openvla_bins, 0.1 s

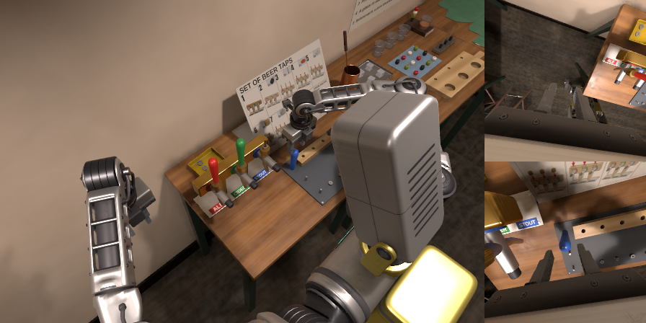R 185 -53 1141, 3 57 82, 76 -54 35, 46. L -237 143 758, 3 57 82, 72 -59 38, 34. Base. Camera 1052, -3 -57 -82

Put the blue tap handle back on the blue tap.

128 130 130 128 128 128 107 128 128 128 128 128 128 78 128 128 128
